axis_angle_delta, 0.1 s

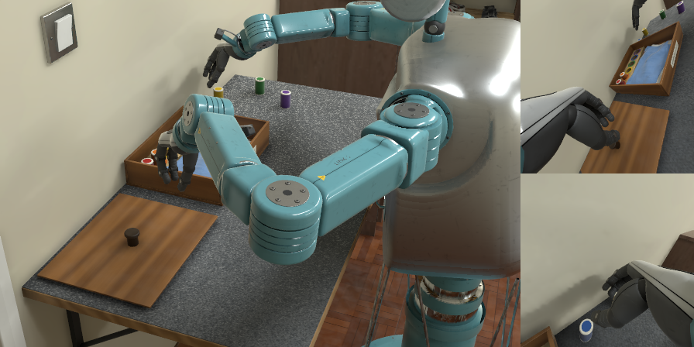R 695 -268 112, 45 26 -85, 51 -86 1, 42, tips 15 18 125, 21 76 125, 4 75 126. L 513 264 153, 10 0 -99, -85 51 -9, 18, tips 15 -31 124, 21 -64 125, 4 -64 125. Base. Camera -25 1221 845, 31 -79 -53, -93 -37 1

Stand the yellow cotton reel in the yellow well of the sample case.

right position: 0.5 -3.6 -0.9; rotation: 0.02 0.03 -1.00 1.2; gripper: 4.2; thumb: 0.0 0.0 0.0; index: 0.0 0.0 0.0; middle: 0.0 0.0 0.0
left position: 0.0 0.0 0.0; gripper: 1.9; thumb: 0.0 0.1 0.0; index: 0.0 0.0 0.0
base: 0.0 0.0 0.0
